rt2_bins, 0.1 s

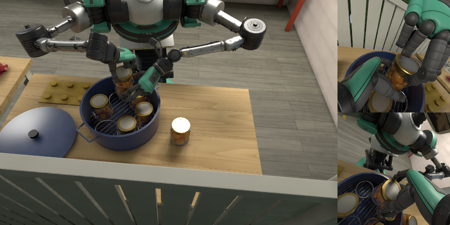R 435 -113 243, 0 1 -100, -85 53 0, 66, tips 15 6 124, 24 88 126, 6 87 126, -10 43 56, -22 42 51. L 438 -106 169, -22 -82 -53, -97 26 1, 96, tips 15 9 124, 24 -103 125, 7 -104 126, -10 -40 66, -21 -39 60. Base. Camera 1079 -38 854, -58 9 -81, 13 99 2

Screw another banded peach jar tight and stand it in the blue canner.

0 128 128 128 128 128 124 120 128 128 128 128 128 128 128 128 128 128 128 128 128 128 128 128 128 128 128 128 128 61 128 127 128 128 131 128 128 130 128 128 128 128 128 128 128 128 128 128
